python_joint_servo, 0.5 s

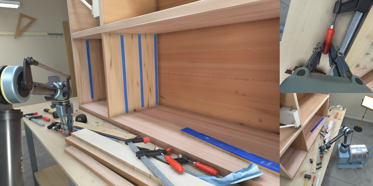R joints -36 12 103 -1 88 127, 785 370 -3, 3 0 -100, 100 -3 3, 25. Camera 31 -602 436, 84 51 -20, 51 -86 -4
arm.servo_j([-0.621, 0.210, 1.795, -0.024, 1.533, 2.220])
arm.gripper.move(0.025)

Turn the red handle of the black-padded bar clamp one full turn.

arm.servo_j([-0.504, 0.462, 1.779, 0.284, 1.994, 2.171])
arm.gripper.move(0.034)
